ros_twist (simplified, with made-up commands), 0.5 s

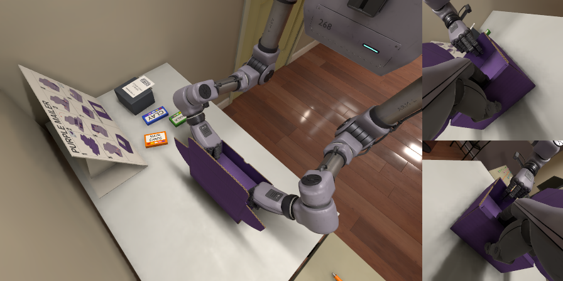R 401 -125 47, 22 19 -96, -9 98 18, 9, tips 14 37 123, 22 60 124, 5 60 124, -12 45 57, -28 40 52. L 397 104 44, 21 -12 -97, 1 99 -12, 3, tips 15 -36 124, 21 -55 125, 5 -55 125, -12 -43 56, -28 -41 51. Base. Camera 663 133 746, -38 -37 -85, -75 67 4

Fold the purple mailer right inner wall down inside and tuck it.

right_twist: {linear: {x: -0.001, y: -0.001, z: 0.005}, angular: {x: 0.20, y: 0.01, z: 0.04}}
right_gripper: {position: 0.000}
right_thumb: {thumb_x: 0.000, thumb_y: 0.000, thumb_z: 0.000}
right_index: {index_x: 0.000, index_y: 0.000, index_z: 0.000}
right_middle: {middle_x: 0.000, middle_y: 0.000, middle_z: 0.000}
right_ring: {ring_x: 0.000, ring_y: 0.002, ring_z: 0.001}
right_little: {little_x: -0.001, little_y: 0.002, little_z: -0.002}
left_twist: {linear: {x: 0.000, y: 0.000, z: 0.000}, angular: {x: 0.00, y: 0.00, z: 0.00}}
left_gripper: {position: 0.000}
left_thumb: {thumb_x: 0.000, thumb_y: 0.000, thumb_z: 0.000}
left_index: {index_x: 0.000, index_y: 0.000, index_z: 0.000}
left_middle: {middle_x: 0.000, middle_y: 0.000, middle_z: 0.000}
left_ring: {ring_x: 0.000, ring_y: 0.000, ring_z: 0.000}
left_little: {little_x: 0.000, little_y: 0.000, little_z: 0.000}
cmd_vel: {linear: {x: 0.000, y: 0.000}, angular: {z: 0.000}}
